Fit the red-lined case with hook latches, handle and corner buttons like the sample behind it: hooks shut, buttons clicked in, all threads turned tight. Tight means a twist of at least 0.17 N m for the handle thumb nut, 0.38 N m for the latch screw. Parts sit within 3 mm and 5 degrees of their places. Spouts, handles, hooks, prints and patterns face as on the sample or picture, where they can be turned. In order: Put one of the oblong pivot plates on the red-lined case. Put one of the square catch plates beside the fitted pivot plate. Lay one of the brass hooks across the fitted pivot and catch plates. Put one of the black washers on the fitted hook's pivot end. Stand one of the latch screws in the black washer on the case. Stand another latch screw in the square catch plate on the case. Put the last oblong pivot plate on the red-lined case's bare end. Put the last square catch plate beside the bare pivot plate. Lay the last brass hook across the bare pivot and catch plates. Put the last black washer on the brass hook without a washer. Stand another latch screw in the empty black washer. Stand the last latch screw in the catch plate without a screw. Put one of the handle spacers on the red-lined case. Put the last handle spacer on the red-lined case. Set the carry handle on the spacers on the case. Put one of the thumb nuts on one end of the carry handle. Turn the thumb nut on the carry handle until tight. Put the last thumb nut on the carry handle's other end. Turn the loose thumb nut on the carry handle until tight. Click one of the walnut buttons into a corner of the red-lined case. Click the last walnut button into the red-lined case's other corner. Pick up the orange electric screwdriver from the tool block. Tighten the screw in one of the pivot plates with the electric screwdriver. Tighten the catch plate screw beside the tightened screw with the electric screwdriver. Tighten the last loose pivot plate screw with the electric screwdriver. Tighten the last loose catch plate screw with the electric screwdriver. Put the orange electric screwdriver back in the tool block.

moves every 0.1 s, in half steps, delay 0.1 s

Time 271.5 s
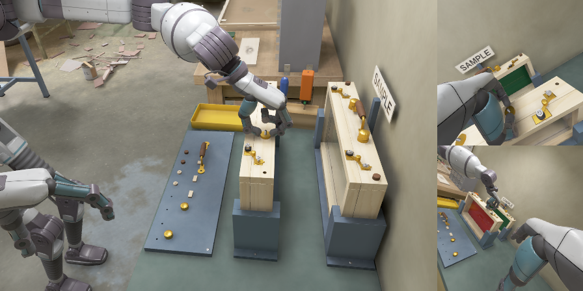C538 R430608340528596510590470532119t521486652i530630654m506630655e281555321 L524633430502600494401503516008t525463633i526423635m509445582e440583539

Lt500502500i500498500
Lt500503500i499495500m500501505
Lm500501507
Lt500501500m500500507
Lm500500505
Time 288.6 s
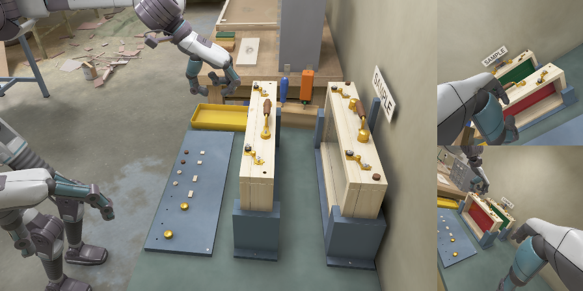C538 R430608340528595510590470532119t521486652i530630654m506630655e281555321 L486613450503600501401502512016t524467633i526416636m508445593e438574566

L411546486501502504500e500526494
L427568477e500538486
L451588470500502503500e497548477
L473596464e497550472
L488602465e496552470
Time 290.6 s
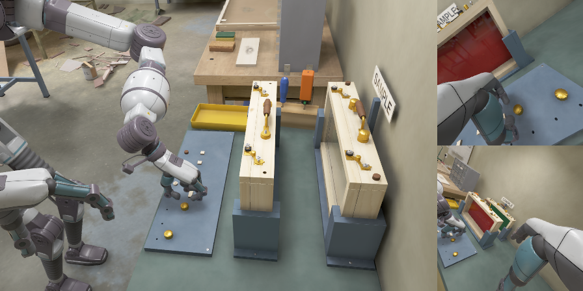C538 R429608340528596510590470532119t521486652i530630654m506630655e281555321 L464691431500600500401500515016t524467633i526416636m508445593e430615549

hold
L499502490
L497508480
L496514479
L496518482
L499518490
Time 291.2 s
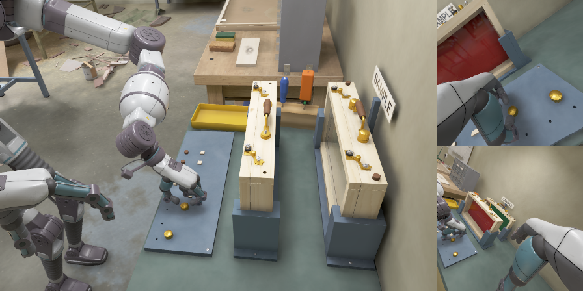C538 R429609340528596510590470532119t521486652i530630654m506630655e281555321 L464694427500600500401500515016t524467633i526416636m508445593e430617544

L499516499
hold
hold
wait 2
Lt500497500i500504500
Lt500495500i500505500
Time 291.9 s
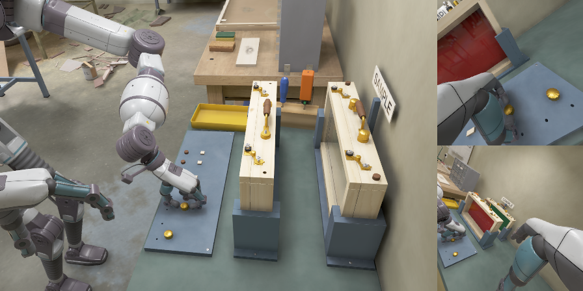C538 R429609340528596510590470532119t521486652i530630654m506630655e281555321 L464696427500600500401500515015t524467633i526417636m508445593e429618544

Li500505500
Li501505500
Li500505500
Lt500502500i500501499m500500499
Lt501500499i501502498m500500497
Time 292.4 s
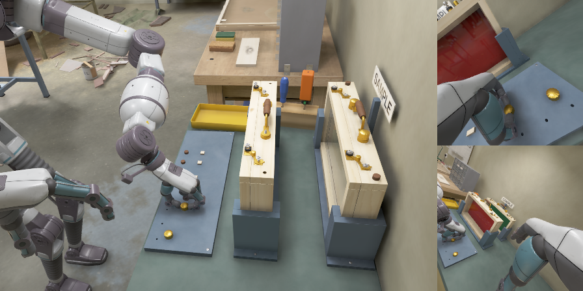C538 R429608340528596510590470532119t521486652i530630654m506630655e281555321 L464696427500600500401500515009t524463634i526423636m508445593e429618544

Lt501497498i501503497m500501496
Lt501496498i501504498m500500496
Lt500495498i500505499m500500496
Lm500500496
Lt500495499m500500496
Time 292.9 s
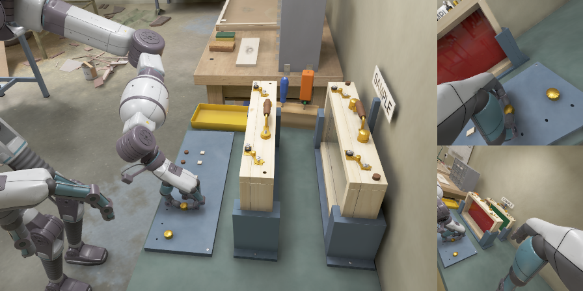C538 R430608340528596510590470532119t521486652i530630654m506630655e281555321 L464696427500600500401500515008t524463632i526424635m508445587e429618544

Li501505498m500500496
L500498500t501494499m500500496
L500494500i501506498m500500496e506490500
L500484500
L500476500m500499497
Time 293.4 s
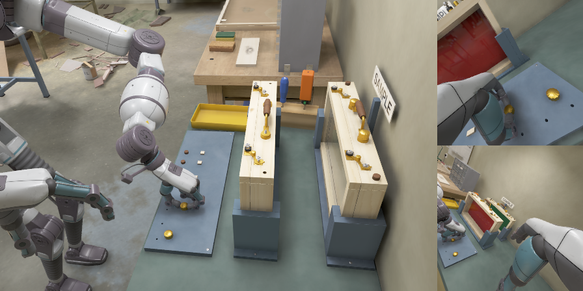C538 R430609340528596510590470532119t521486652i530630654m506630655e281555321 L464695427500600500401500515007t524462633i526424635m508445581e430617544

L501458499
L501438501e513470507
L501418504e517458511
L501406507e518452516
L503400517e518450524
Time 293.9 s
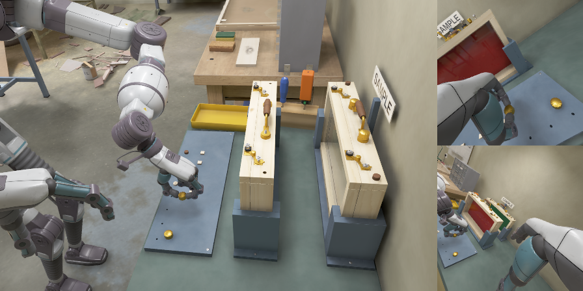C538 R430608340528595510590470532119t521486652i530630654m506630655e281555321 L464679428500600500401500515008t524463633i526424636m508444579e433608547

L507402533e515450535
L508408545e512450547
L508410551e509450552
L509412555e507452555
L511412557e504452555
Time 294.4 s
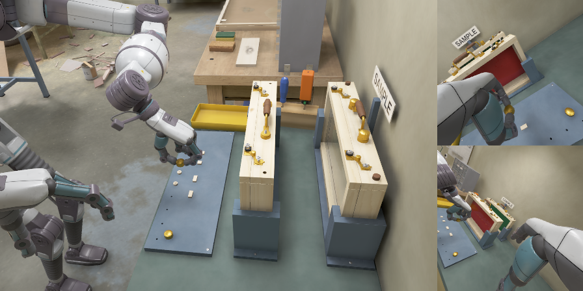C538 R430608340528595510590470532119t521486652i530630654m506630655e281555321 L465654438501600500401501515008t524463633i526424636m508444579e436595559

L511412557e501450555
L509412555e500452554
L515414555e498452552
L522416557e495454552
L539422554e493456547
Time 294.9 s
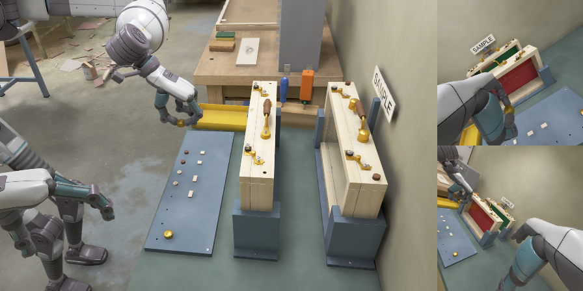C538 R429609340528595510590470532119t521486652i530630654m506630655e281555321 L468631453501600500401501515008t524463633i526424636m508444579e436582574

L560436547e493464538
L579458537e496474524
L595480528e498486510
L602496518e501494499
L603504511e504498487
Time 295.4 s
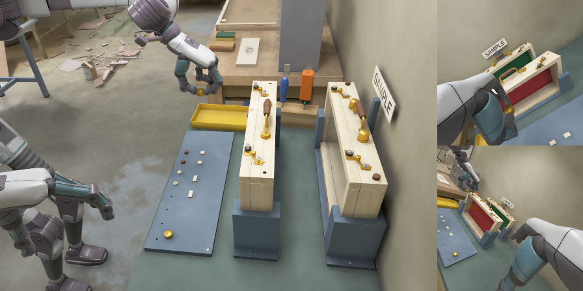C538 R429608340528596510590470532119t521486652i530630654m506630655e281555321 L490618464499600500401499515008t524463633i526424636m508444579e435576579

L603510508e506502480
L603510508e507502476
L605512509e507504473
L603516508e507504468
L592520508
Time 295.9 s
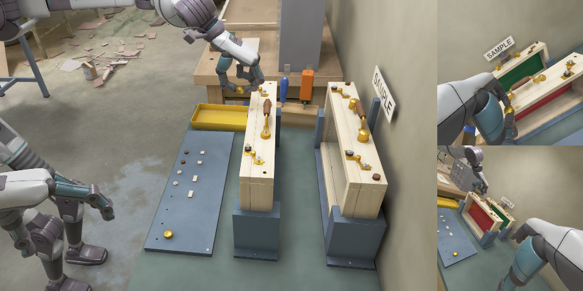C538 R429608340528596510590470532119t521486652i530630654m506630655e281555321 L518621467499600500401499515008t524463633i526424636m508444579e437577572

L571526506
L545528503
L523522500
L508518500
L500514500
